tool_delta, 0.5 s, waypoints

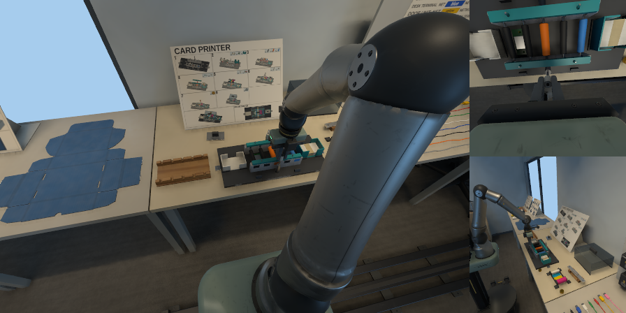R 170 557 464, 0 100 0, 98 0 20, 14. Base. Head -11 50. Camera 671, 0 77 64, 100 0 0

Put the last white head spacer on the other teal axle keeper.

R500501530500500501486 B500500500
